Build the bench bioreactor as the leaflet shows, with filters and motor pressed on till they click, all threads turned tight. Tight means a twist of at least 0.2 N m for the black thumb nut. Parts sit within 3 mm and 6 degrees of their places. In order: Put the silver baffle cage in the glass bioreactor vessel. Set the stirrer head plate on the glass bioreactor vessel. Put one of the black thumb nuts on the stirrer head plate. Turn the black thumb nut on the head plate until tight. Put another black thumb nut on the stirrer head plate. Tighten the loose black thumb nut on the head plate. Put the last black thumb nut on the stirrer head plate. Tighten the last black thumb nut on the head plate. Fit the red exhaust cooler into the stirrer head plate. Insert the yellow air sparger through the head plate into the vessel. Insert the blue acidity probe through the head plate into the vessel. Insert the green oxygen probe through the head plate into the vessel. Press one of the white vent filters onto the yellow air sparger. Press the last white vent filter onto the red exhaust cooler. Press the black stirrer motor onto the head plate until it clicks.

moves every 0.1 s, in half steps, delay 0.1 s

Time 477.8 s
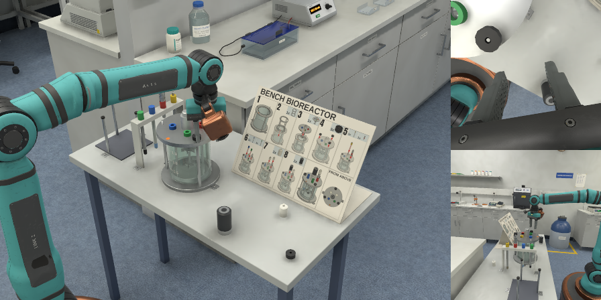C533 R484712589500600501599500513046

R590556386500418498500
R588556386500414498500
R590556384500412498500
R590558384500412498500
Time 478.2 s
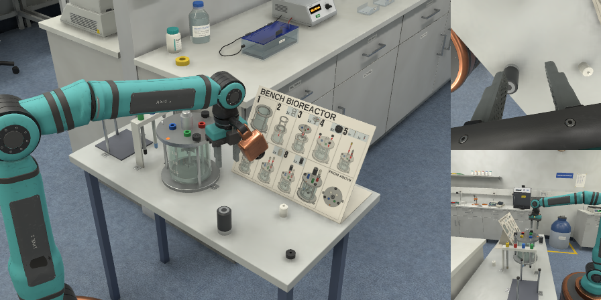C533 R498720572500600501584500554046

R590558386500410498500
R590558386500412498500
R590556386498412498500
R590558386498416498500
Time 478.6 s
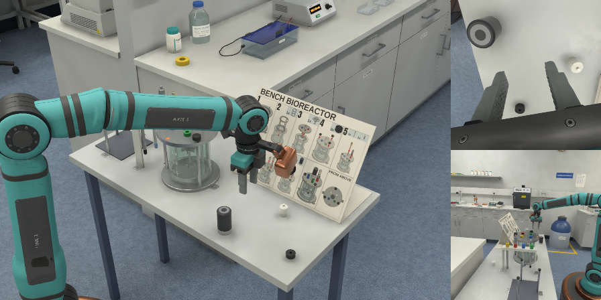C533 R513730555499600501549499587046

R590558386500420498500
R588560386500428498500
R587562390500434498500
R578564399500448498500
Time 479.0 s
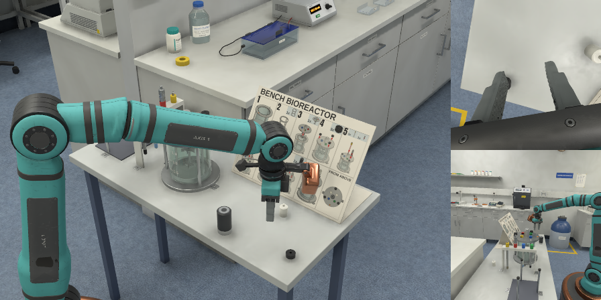C533 R527739537499600501508499600046

R567564414498462498500
R546558441
R527548467
R508530485
